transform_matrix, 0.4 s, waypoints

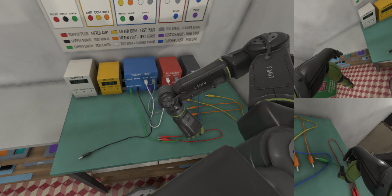R 245 -334 35, 8 -19 -98, -93 -35 0, 9, tips 17 30 106, 18 64 107, 7 43 74, -10 40 66, -22 39 59. L 332 327 258, 0 0 -100, -100 0 0, 96, tips 15 12 123, 21 -106 124, 4 -106 125, -13 -107 122, -28 -104 102. Base. Head -29 50. Camera 89 -37 574, 57 -32 -76, -49 -87 0
right matrix: 0.347 -0.935 0.076 0.245 -0.915 -0.355 -0.194 -0.334 0.208 -0.002 -0.978 0.035; gripper: 0.009; thumb: 0.017 0.030 0.106; index: 0.018 0.064 0.107; middle: 0.007 0.043 0.074; ring: -0.010 0.040 0.066; little: -0.022 0.039 0.059
left matrix: 0.000 -1.000 -0.003 0.332 -1.000 0.000 -0.004 0.327 0.004 0.003 -1.000 0.258; gripper: 0.096; thumb: 0.015 0.012 0.123; index: 0.021 -0.106 0.124; middle: 0.004 -0.106 0.125; ring: -0.013 -0.107 0.122; little: -0.028 -0.104 0.102
base: 0.000 0.000 0.000
head: -0.510 0.864

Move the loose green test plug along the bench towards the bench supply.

right matrix: 0.421 -0.902 0.094 0.255 -0.882 -0.432 -0.190 -0.356 0.212 -0.003 -0.977 -0.004; gripper: 0.010; thumb: 0.017 0.029 0.106; index: 0.018 0.065 0.107; little: -0.021 0.040 0.059
left matrix: -0.001 -1.000 -0.003 0.332 -1.000 0.001 -0.004 0.326 0.004 0.003 -1.000 0.258
